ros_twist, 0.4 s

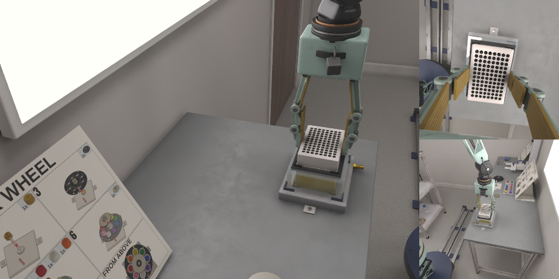R 543 394 119, 0 0 -100, 100 1 0, 84. Camera 470 1151 601, 35 -76 -54, -92 -38 -5

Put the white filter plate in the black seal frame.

twist: {linear: {x: 0.000, y: 0.000, z: -0.002}, angular: {x: 0.00, y: 0.00, z: 0.00}}
gripper: {position: 0.119}
